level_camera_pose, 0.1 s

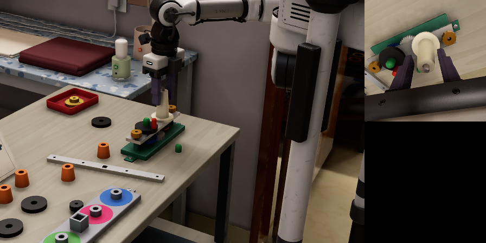R -26 605 1424, -1 100 0, 61 0 79, 41. Base. Camera 716, 2 43 90, 100 -4 0
R494651606499600500561500579041 B500500500

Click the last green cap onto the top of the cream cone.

R494650606499600500561500579041
